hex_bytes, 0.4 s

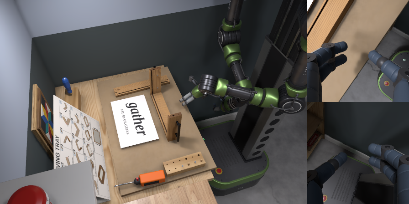R 339 1134 939, -21 66 72, 69 -43 59, 34, tips 0 -26 146, 12 25 146, -12 25 147. L 144 1028 861, -54 83 14, 66 31 69, 34, tips 0 26 146, 12 -25 146, -12 -25 146. Base. Camera 1951, -2 77 64, 100 3 0

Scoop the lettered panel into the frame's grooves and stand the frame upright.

92491D88F63953B962BBC80080080080080080080080080072E698763A239E25E3BA8800800800800800800800800800800800800
